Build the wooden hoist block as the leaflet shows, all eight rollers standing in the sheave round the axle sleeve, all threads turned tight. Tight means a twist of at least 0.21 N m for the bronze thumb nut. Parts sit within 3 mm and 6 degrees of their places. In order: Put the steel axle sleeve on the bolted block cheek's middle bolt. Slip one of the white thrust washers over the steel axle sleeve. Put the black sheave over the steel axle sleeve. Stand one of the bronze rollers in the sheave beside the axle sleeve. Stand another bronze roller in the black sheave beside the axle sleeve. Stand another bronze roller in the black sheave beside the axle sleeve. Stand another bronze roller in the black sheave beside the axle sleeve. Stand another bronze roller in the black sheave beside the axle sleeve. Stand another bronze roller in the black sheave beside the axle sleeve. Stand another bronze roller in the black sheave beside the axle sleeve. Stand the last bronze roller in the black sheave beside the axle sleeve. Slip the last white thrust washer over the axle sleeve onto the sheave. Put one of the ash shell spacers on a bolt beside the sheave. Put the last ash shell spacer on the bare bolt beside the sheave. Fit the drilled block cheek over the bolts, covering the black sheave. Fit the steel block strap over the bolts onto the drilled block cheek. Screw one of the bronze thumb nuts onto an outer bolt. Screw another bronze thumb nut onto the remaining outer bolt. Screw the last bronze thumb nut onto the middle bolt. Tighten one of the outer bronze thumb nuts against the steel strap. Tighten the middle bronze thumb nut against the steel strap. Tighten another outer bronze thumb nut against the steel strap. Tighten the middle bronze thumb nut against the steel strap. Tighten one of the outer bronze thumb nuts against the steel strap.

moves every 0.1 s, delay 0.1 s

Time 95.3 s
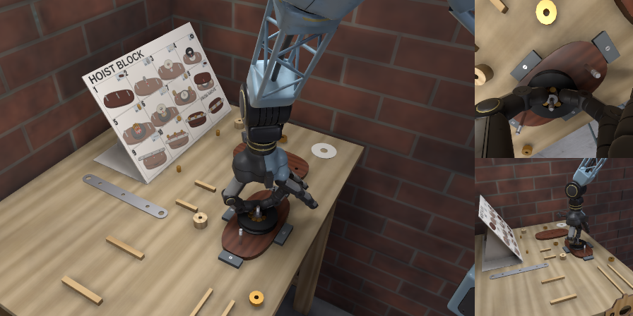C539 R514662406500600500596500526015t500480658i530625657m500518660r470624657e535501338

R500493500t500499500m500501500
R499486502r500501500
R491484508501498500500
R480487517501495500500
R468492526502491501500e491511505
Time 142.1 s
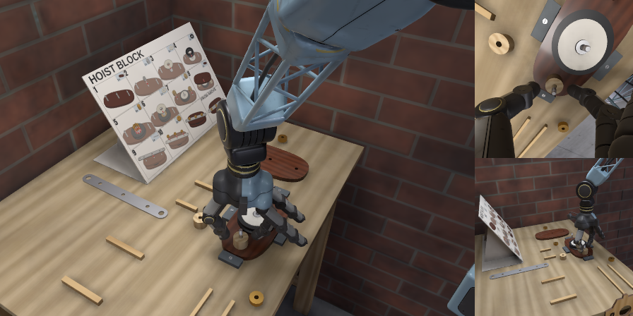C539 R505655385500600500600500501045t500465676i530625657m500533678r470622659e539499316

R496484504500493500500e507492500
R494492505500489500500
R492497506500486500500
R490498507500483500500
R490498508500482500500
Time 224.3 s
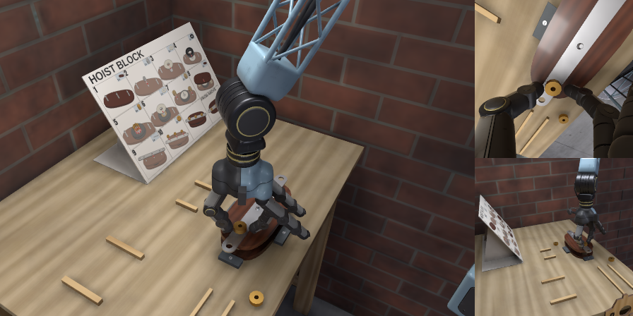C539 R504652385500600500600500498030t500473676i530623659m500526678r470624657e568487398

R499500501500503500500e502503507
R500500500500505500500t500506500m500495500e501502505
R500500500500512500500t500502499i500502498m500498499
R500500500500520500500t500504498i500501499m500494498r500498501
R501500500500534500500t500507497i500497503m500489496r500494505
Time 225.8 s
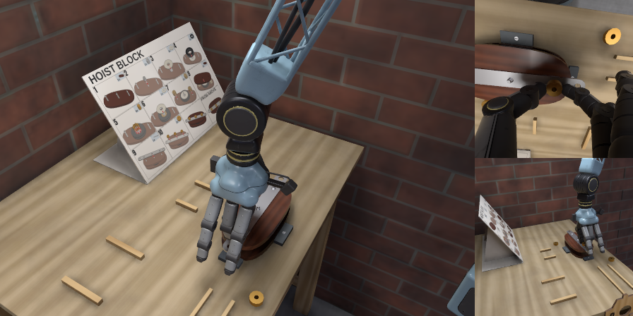C539 R504652385500600500439500421023t500476676i530603673m500522678r470601674e559481372

R501499500500554499500
R501500500500554500500i500500499r500497501
R501500499500554500500i500497501r500497501
R501499499500554500500i500495502r500497501
R500500499501554500500i500494503e490503470
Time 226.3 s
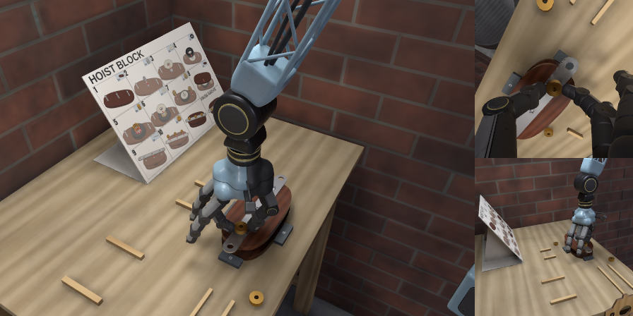C539 R505652385500600499403500524023t500476676i530599674m500522678r470595676e554482359

R500500499501554500500
R500499499500554500500
R500500499500554500500
R500500499500554501500e490507470
R500499499500553501500
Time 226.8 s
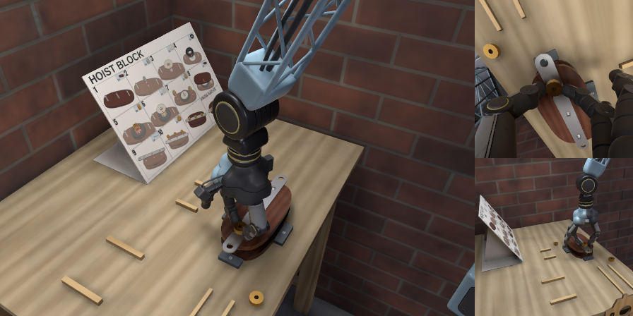C539 R505652385500600500462500593023t500476676i530596676m500522678r470595676e549484344

R500500500500552500500
R499500500500551500500
R499500500500550500500
R500500500500548500500
R500499500500547500500
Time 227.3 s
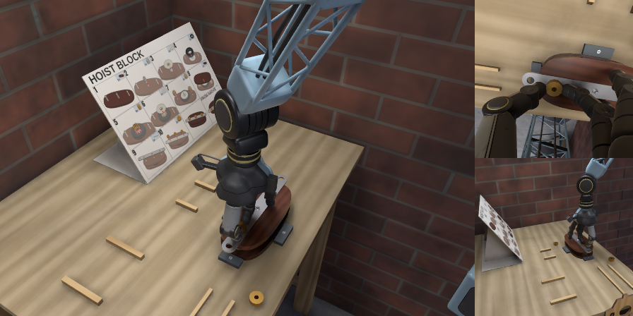C539 R505652384500600500563500578023t500476676i530595676m500522678r470595676e545490329

R500500500500547500500e492513473
R500500500500546501500
R500500500500545501500
R500500501500545500500e492516475
R500500501500545500500
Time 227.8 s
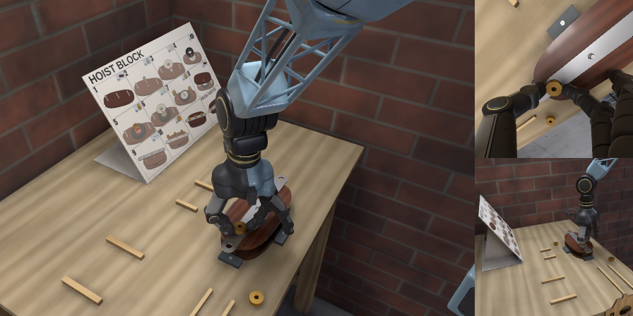C539 R504652384500600500600500510023t500476676i530595676m500522678r470595676e541497316

R500500500500544500500
R500499501500542500500e494516480
R500500501500541500500e492522474
R500500500500540500500
R500499501500541501500e495517481
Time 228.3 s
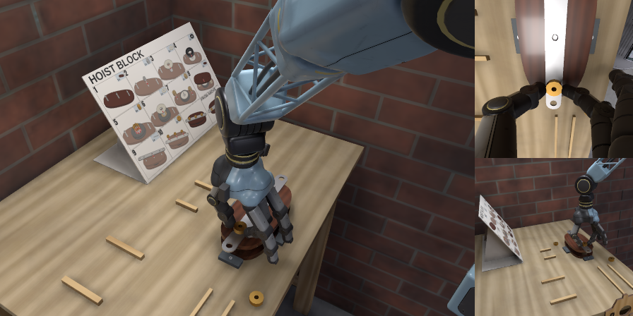C539 R504653384500600500575500434022t500476676i530595676m500522678r470595676e537507304

R501499501500536501500
R501500500500520500500
hold
hold
hold
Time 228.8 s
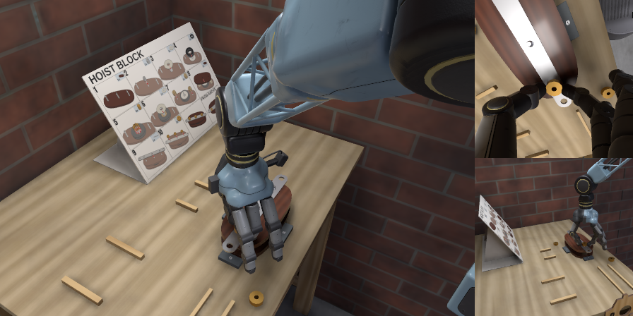C539 R504653385500600500549500413022t500476676i530595676m500522678r470595676e536511301

R501499500500491500500t500505499i500499500m500493498
R501499500500480500500t500501500i500499500m500498500
R501499500500469500500t500499500i500501500m500501500e503490509
R501500500501462500500i500501500
R500500500501458500500t500499500m500501500
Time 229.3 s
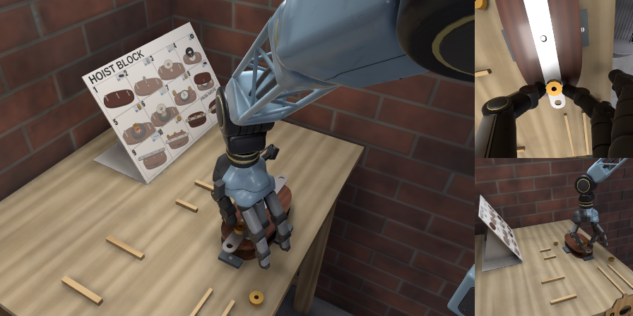C539 R504653384500600500586500449026t500475676i530596676m500524678r470595676e537506305

R500499500500457499500
R501499500500457499500t500497500m500502500e506486517
R501500500500457500500m500502499
R501500500500456500500i500502499r500502499
R501499501500456500500i500515492m500501500r500514493e506486519
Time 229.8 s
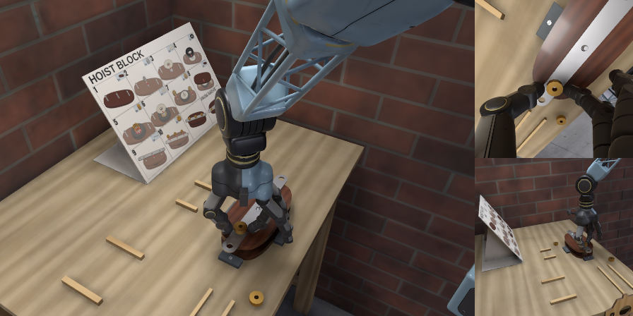C539 R504652385500600500598500522030t500472676i530596676m500526678r470595676e541498316

R501499500500456500500i500520488r500520489
R501500499500455500500i500520487r500516490
R501499500500454500500i500513490r500515489
R501499501500453500500i500509493r500511491
R501500500500452499500i500505496r500508494e507490522
